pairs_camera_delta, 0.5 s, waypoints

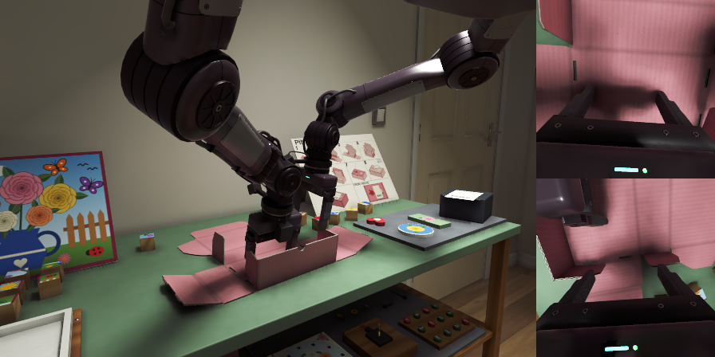R 103 99 804, -13 97 22, -53 -25 81, 99. L 4 186 719, -11 92 39, 84 -12 52, 96. Base. Camera 323, -3 -98 -17

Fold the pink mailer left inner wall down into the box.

R: position x=+10 y=-9 z=-14 rotation rx=+0.4 ry=-2.2 rz=-0.4 grip=+1 | L: position x=+1 y=+10 z=-1 rotation rx=-0.2 ry=+0.6 rz=-0.4 | base forward=+0 left=+0 turn_left=+0.0
